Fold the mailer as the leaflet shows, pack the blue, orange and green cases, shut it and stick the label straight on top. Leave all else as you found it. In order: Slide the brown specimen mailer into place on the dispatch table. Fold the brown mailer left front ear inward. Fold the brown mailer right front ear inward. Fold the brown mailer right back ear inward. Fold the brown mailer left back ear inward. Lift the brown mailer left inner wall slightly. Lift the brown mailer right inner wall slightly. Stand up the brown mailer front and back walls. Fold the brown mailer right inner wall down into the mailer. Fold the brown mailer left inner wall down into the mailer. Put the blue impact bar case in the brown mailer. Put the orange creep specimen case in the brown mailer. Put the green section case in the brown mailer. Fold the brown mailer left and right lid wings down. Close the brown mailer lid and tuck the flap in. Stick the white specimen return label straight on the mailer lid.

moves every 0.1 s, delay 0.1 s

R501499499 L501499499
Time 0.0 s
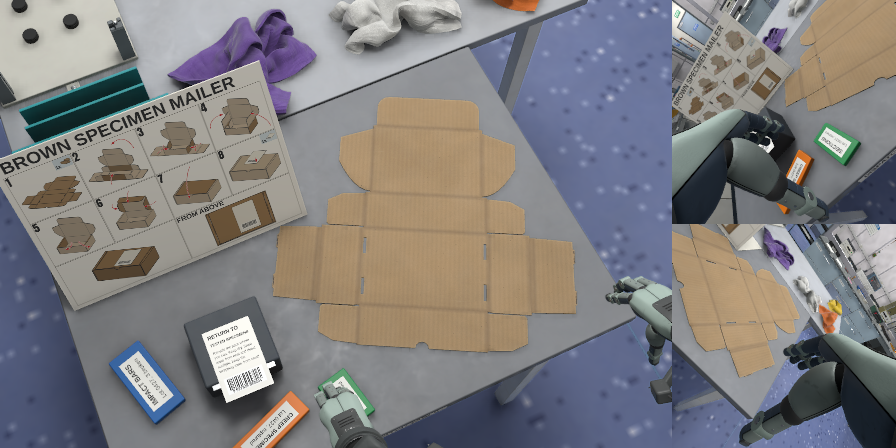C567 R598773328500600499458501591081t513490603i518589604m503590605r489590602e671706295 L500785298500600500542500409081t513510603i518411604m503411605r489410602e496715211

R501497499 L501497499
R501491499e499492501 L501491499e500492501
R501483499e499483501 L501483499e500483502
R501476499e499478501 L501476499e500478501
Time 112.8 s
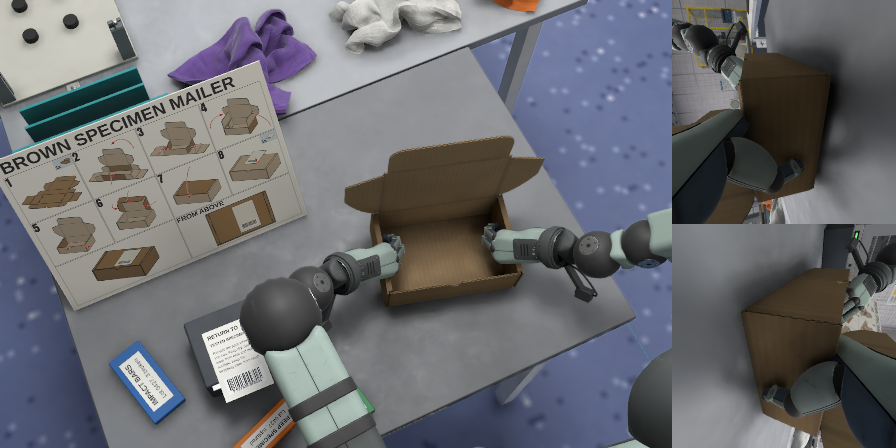C567 R564819379488578562401498483004t513527604i518543605m503544604r490543601e636725351 L513816372506576564401512495009t514469603i518447604m503448604r489448602e481720316

Lr500499500
Lr500501500
Lr500504499
Lm501505497r500503499
Rm501495497r501493496 Lr500501499
hold
hold
Rt504534482m500496498 Lr501503499
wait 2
Rt502519494i498490496m500498500r501496498 L503499500501501499500t501485493i500504498m500502499r500501500
Rt501500500i500499500m501500500r500499500 L503499500501500500500t499500500i500499500m500500501r499500500
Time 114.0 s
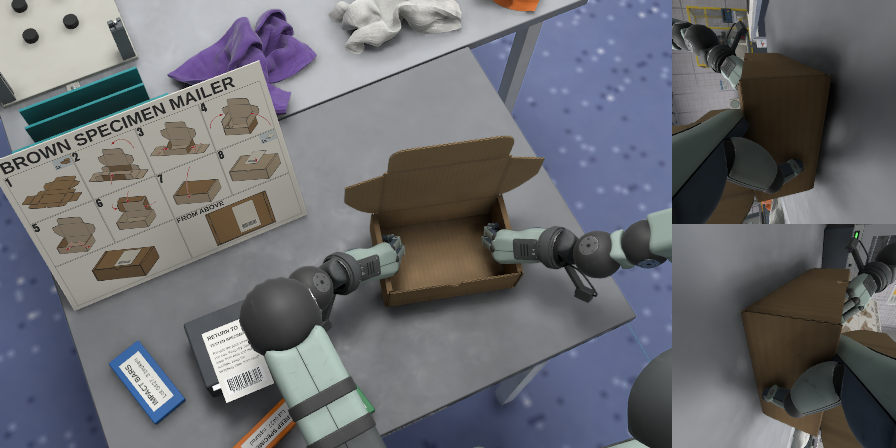C567 R564819379488578562401498483004t513527604i518543605m504544604r490543602e636725351 L513816372506576564401512495009t513469603i517447604m504448604r490448602e481720316

Rt500499500i500501500r500501500 L504500500501498502500t500501500m500499500r499499500
Rm500501500 L504501499501497504500i500499500m500499500r500498500
Rt500501500i500502500m500502500r500502500 L503502500500496505500t500499499i500499500m500498499
Rt500501500r500502500 L503503500500496505500i500499500r500498500
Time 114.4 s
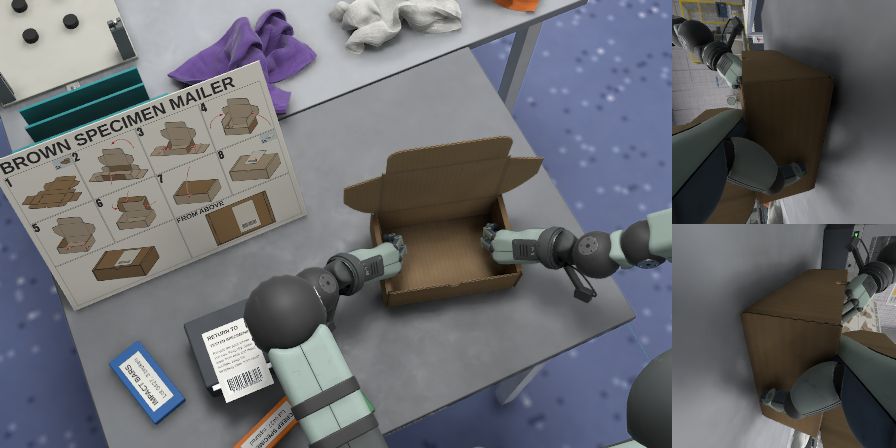C567 R563819379488578562401498483008t512524605i518544606m505544604r490544602e636725351 L514816373501576565401509492015t514473604i517446604m504447604r489447602e483719316

Rt500497499i501505500m500505500r500505500 L502502499500497505500m500499500
L501501499499497504500t499501501i500497501m499499502r500501500
Lt499501501m499502502r500504500
Rt501499500i500502500m500502500r500502500 Lm500503501
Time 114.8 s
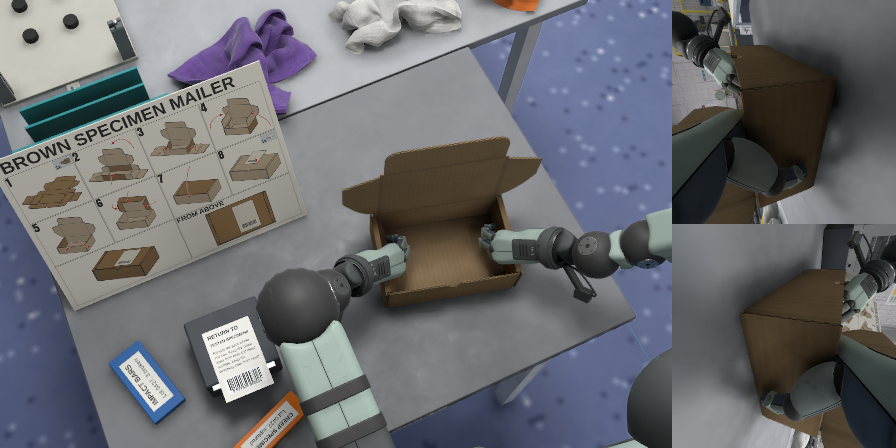C567 R563819379488578562401498483014t512522604i519547605m504548604r490548602e636725351 L514817373493577564401502486018t513475604i517444605m504445604r489446602e487716317

Rt501503500i499504500m499502500r500503500 Lr500504500
Rt500505501r500503500 L499501499500501500500t501486496i500507498m500503498r500501500
Rm499502501 L499500499501501499500t502476491i500513496m500506497
Rt500504500 L499500499501501498500t502474490i500513496m500506497
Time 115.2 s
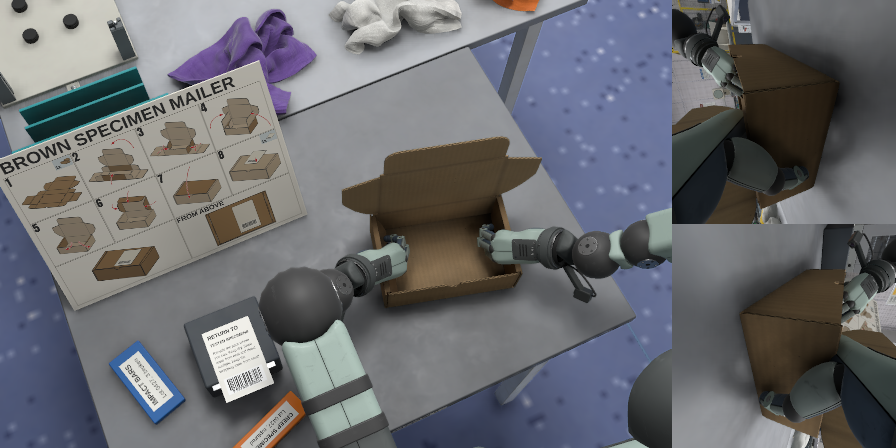C567 R563819379488578562401498483016t513523605i518552605m504551605r490551602e636725351 L514817372493577564401502487016t513474604i517445605m503447605r489450602e486717317

L500499500500501498500i500511497m500506497r501504498
Rt500504499 L501499500500502498500t503476489i499511496m500507497r501506498
Rt500505499 L502498500500502498500t504475487i499512496m501507497
L502498500501502498500t504474486
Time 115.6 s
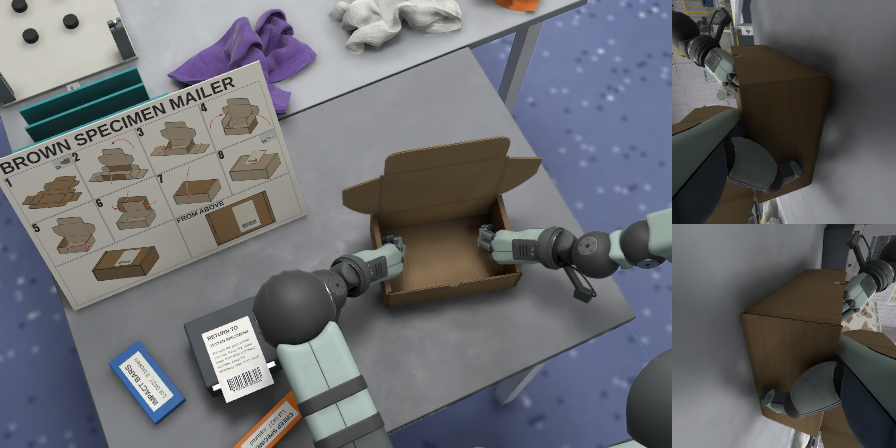C567 R563819379488578562401498483016t513523605i518552605m503552605r490552602e636725351 L513817372495577564401504488008t513470603i518449604m503449604r490450601e485718317

Rt500506499 Lt504473486i500510496m501507498r500505498
L503499499i500510496
Rt500507499
Lr501505498
Lt503474487i500509497m500505498
